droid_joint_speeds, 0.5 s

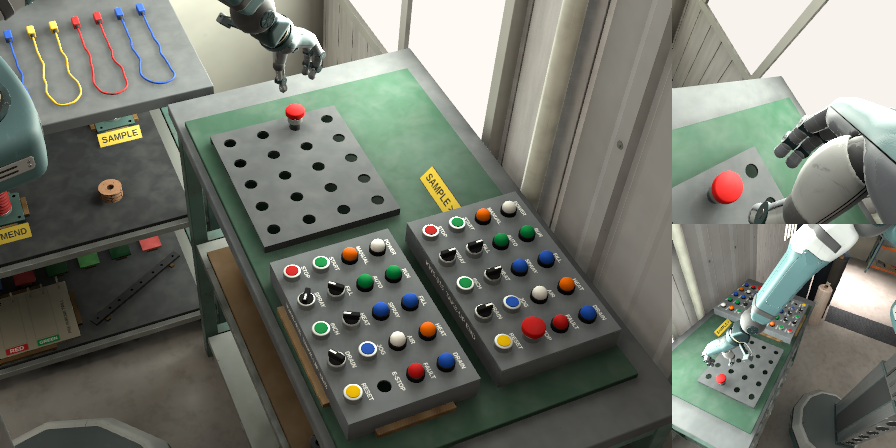R joints -11 67 86 -10 0, 680 136 163, 0 0 -100, 98 19 0, 49, tips 15 15 125, 21 79 125, 4 79 125. Torso joints 939. Camera -113 -1072 1276, 41 56 -72, 82 -58 2

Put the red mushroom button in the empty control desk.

[-0.04, 0.43, -0.40, -0.02, 0.00, 0.49, 0.000, 0.000, 0.000, 0.000, 0.000, 0.000, 0.000, 0.000, 0.000, 0.001]
